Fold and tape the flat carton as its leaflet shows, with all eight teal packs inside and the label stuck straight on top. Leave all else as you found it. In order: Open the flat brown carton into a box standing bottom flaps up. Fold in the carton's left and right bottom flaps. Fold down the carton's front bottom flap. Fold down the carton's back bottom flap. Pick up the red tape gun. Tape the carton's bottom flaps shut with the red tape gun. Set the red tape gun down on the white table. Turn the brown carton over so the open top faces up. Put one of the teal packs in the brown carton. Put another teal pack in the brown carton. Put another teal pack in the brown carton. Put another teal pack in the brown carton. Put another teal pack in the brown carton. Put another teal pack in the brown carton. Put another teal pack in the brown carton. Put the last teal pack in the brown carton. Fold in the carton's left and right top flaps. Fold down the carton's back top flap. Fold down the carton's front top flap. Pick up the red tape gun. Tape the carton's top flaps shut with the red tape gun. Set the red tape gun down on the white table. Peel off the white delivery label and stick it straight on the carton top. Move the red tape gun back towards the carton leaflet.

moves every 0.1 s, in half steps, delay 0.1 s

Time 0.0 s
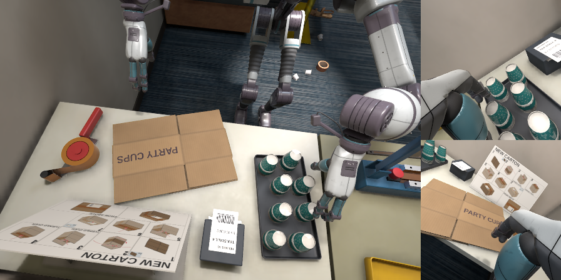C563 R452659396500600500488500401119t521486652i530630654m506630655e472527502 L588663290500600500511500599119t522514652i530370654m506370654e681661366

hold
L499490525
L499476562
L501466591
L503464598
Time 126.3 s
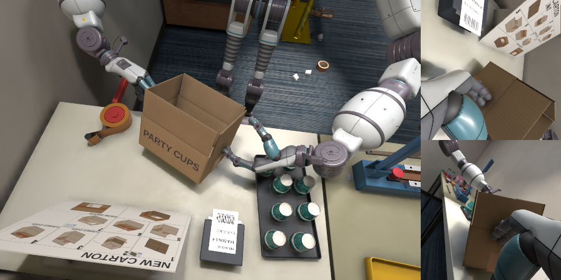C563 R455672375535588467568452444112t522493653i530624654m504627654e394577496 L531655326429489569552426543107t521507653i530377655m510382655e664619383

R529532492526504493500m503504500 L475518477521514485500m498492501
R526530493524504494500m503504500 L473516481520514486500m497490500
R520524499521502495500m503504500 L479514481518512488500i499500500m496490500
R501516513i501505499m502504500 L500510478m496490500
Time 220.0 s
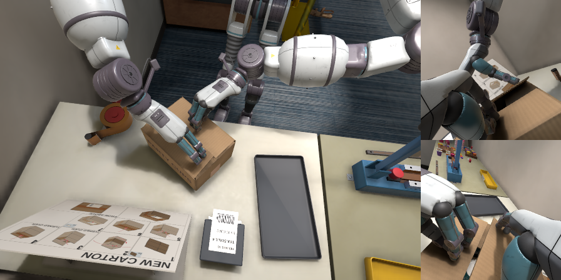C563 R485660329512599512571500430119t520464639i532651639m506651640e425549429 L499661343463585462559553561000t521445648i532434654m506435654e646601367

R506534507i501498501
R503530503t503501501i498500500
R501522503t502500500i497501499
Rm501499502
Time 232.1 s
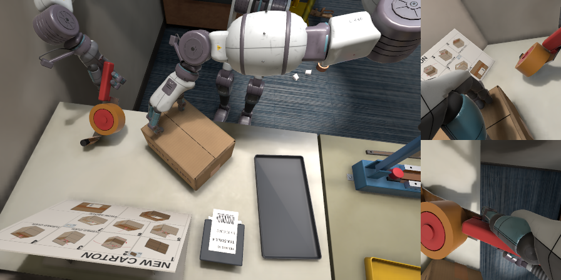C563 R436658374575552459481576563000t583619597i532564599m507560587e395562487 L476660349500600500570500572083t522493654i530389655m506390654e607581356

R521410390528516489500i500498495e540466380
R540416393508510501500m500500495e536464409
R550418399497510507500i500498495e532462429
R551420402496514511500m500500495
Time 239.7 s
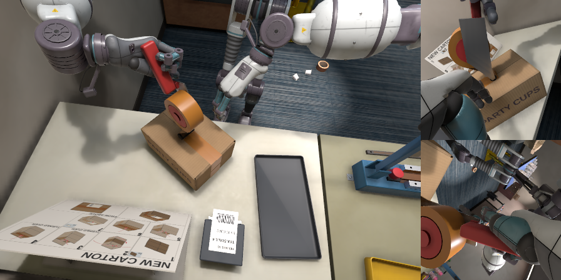C563 R489604347590502456541528587000t584618597i532558597m507557585e408571452 L527654357500600500570500572088t522496654i530387655m506387654e657573364

R442520548491498486500 L473504425e475494488
R445524547491500486500 L452506430e452498481
R448522546490500487500m500501494 L440504434e440500479
R447520548490500487500 L441502436e439498480
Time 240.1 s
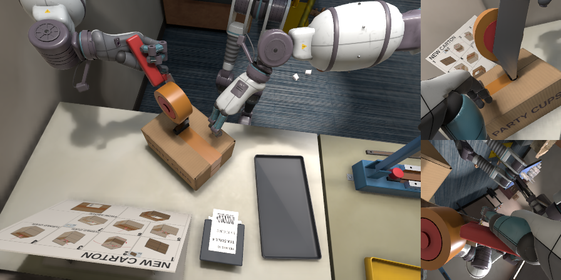C563 R478606357589488457544532584000t584618598i531558597m507557585e402576464 L521654342500600500570500572088t522496654i530387655m506387654e654572362

R447524548490500487500 L443506437500498500500e438502482
R448524546491500486500 L445506438e440504483
R448526546492498486500 L449508444e445506487
R449528547492498488500 L458518454e452510490
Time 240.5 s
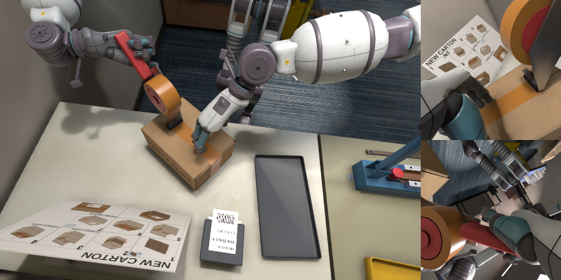C563 R468609367588475459548535580000t584618598i531558597m507557584e399579474 L509655329500600501569499572088t522496654i530387655m506387654e641571359

R449526547490500487500i501500492 L470522467
R449530547492500488500 L485534483t500503500i500498500m500497501
R449530547492500488500 L495536496t500505500i500496500m500496501
R455528543492500488500i500500492 L499526497t500504500m500496500
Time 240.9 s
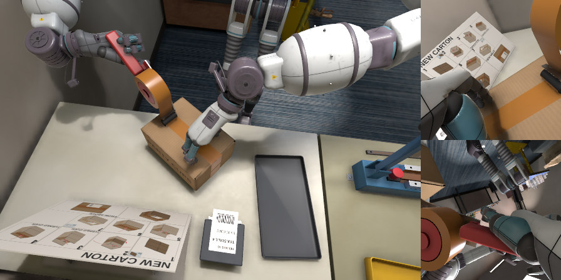C563 R457613377585462462551538577000t584618598i532557597m507556584e398584482 L504660323500600501569499572091t521498654i530386655m506387654e633574357

R470524527 L503522499
Re499498502 Lm500494501
Lm500494501
Lm500493501
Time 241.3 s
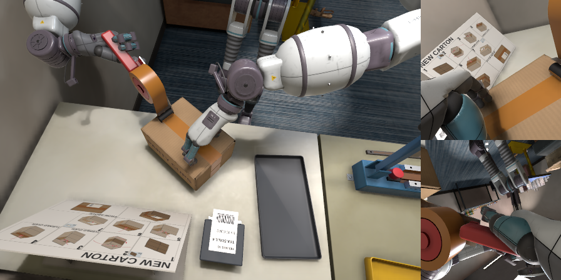C563 R452615382582456464553539575000t584618598i531557597m507556584e398586486 L504660323499600499569501572095t521501654i530383655m506387654e633575357

R496508500504500501500 Lm500492501
R476510518501500498500 Lm499491501
R455514538498500495500 Lm499490501
R452508539
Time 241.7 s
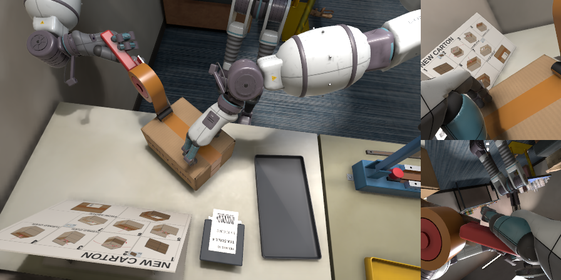C563 R450616385582454465554540574000t584618598i531557597m507556584e398586487 L504660323499600499569501572095t522501654i530383655m506387654e633575357

R465500529 Lm499489502
R486502509 Lm499488502
R500506494m500501494 Lt500500499
R514508482 Lm500488501
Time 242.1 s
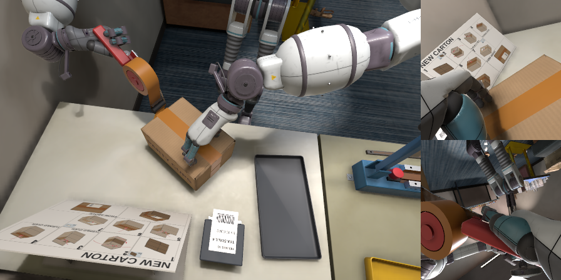C563 R444617390581454464555539574000t584619597i532558595m507556584e396586492 L504660323499600499569502572096t521501653i530383655m506385654e633576357

R520500476 Lm500488501
R521492474i500499494e503498482
R520492478e502496484 Lm500489500
R513502484e503502486
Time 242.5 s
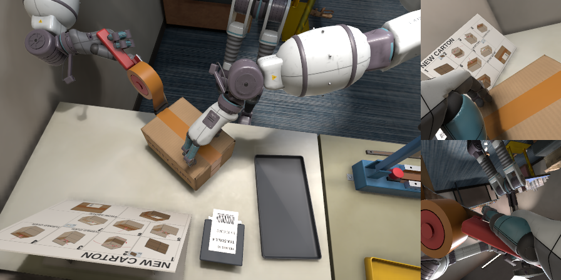C563 R448617386582455464554539575000t583620595i532558594m507556584e397586490 L504660323499600498569502572098t521501652i530383655m506383655e633576357

R508518490e504512489 Lt500499501
R503526493e505518487
R503530493494500493500e506520485 Lt501499501m500494501
R503528493e506518485
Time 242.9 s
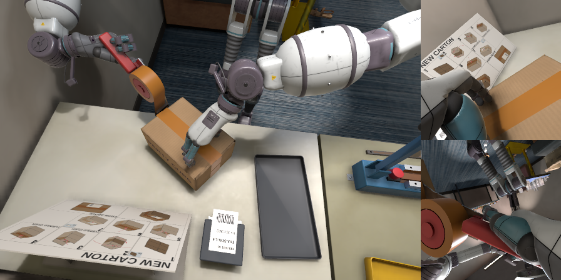C563 R449621386582457463554538575000t583620595i532558594m507556584e397586488 L504660323499600499569502572099t521501653i530383655m506380654e633576357

R505522493495500496500 L503520499t501498501m500496501
R515504484504498506500 Lt500493501i500503500m500501500
R523484475515498517500 Lt501486501i500507501m500504500
R520468476522498521500 Lt501479501i499512501m500507500
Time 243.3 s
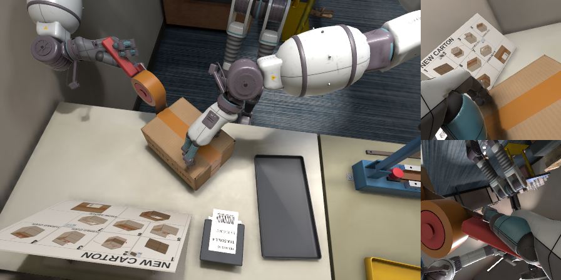C563 R450624384584462461552537577000t583619596i532558594m507556583e397587487 L504660323499600499569501572098t521501654i530385655m506380654e633576357

R511468487522500521500m500501494 Lt501478501i499511501m500508501
R501480496512500513500 Lt500485500i500508500
Lt500494500i500502500m500503500
Lt500501500i500498500m500501500
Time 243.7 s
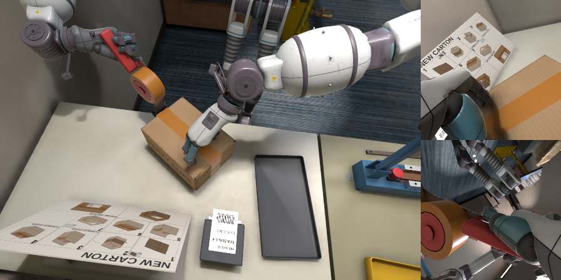C563 R453619382588478458547534581000t584619596i531558594m507556583e396581487 L504660323500600500569500572080t521489654i530392655m506385655e633575357

Lt500504500i500496500
Lt500506500i500495500m500499500
Lt500507499i500493499
R490506487497502512500 Lt500508499m500498500
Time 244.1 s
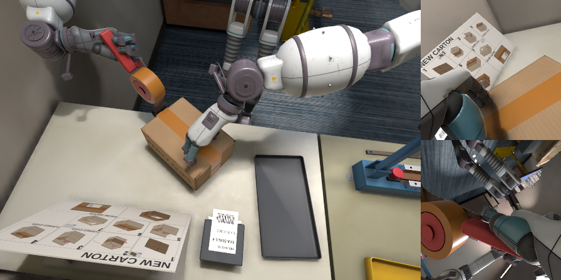C563 R453620382588478458547534581000t584619596i531558594m507556583e396581487 L504660323499600500569500572080t521490654i529392656m506386654e633575357

R473518466498504533500 Lt500509499i500494499
R460524450498504549500e501464475
R457528445500504556500e502458467 Li500498500
R459530445502506556500
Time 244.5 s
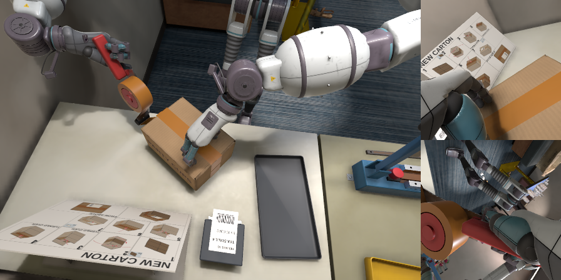C563 R447625375590499456539545580000t584619596i531558594m507556583e396578484 L503660323500600500569500572088t521494654i529385655m506386654e633575357

R459532445501506558500 Lt500505500m500497501
R460532448499506558500 L512498503503500503500
R461536451499508558500 L526456504505502510500e548478508
R469550471494504554500 L550426504506502517500t500502500e584466516
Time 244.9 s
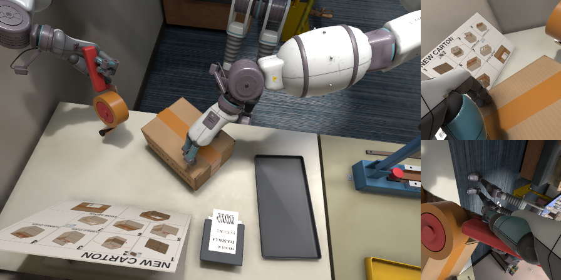C563 R438633364582533454522557579000t584619596i531558594m507556583e397571477 L505660323498600501569501572094t521499654i529384655m506384654e634575357

R476568501482496547500 L576418508505502521500t500502500i500499500e611466529
R488594541473488537500i501499495m500501494 L600442518507502520500
R499600568465482529500 L605448517507502520500
R504598583458480524500e480514600 L604448515507502520500
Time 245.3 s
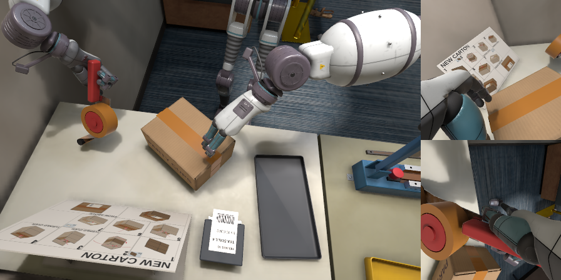C563 R433649365573549452500571571000t584619596i532557594m507555582e397569479 L520645325484599504570508571097t521501653i529383655m506384655e655570363

R502598587454480523500 L606452514507502520500
R500594584451482522500 L607452512507502520500e616478571
R498598581451482520500i500499494 L607454512508502518500e608476575
R496598569452484518500 L606452514508502518500e602480579
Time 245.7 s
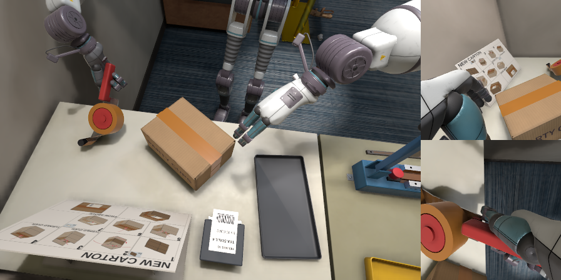C563 R434668382573543447479588542000t585618596i532557594m507555582e393573500 L541634328471595508569516571097t521501653i529383655m506384655e680567376

R497596557454490514500 L604454513509502521500e598488585
R498584542460496510500 L605452511507502520500
R497568531467498508500 L605450511507504520500
R497562525472498506500 L584466511507502516500
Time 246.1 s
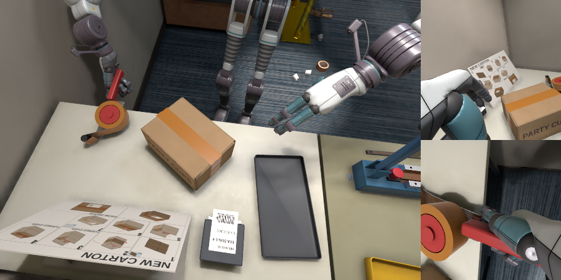C563 R433686391574533441467594511000t585618597i532557594m507555582e394577514 L562623330458590512567522570097t521501653i529383655m506384655e700564393

R496556522474498507500 L543482504
R495544517481500505500
R496526509
hold
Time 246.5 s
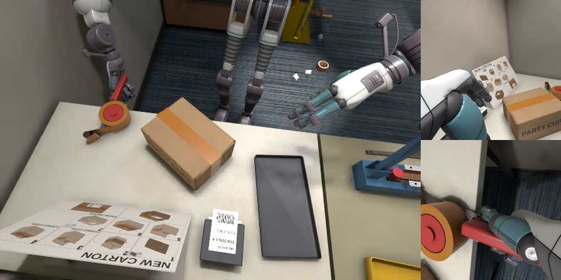C563 R433695395574526438463593495000t585618597i532557594m507555582e395583518 L570620332453587514567524571097t521501653i529383655m506384655e708564403

L502502501
Ri500499494
hold
hold
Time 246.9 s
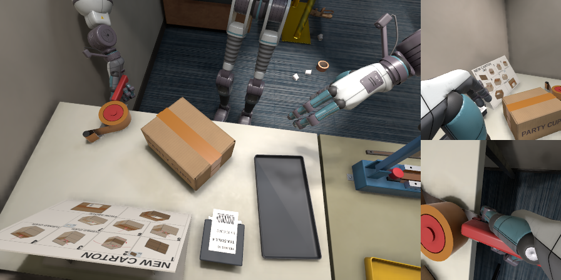C563 R433695395574526437463593495000t585618597i532557594m507555582e395583518 L570620332453587514567524571097t521501653i529383655m506384655e708564403

R499500504 L500502500
hold
L502502501
hold
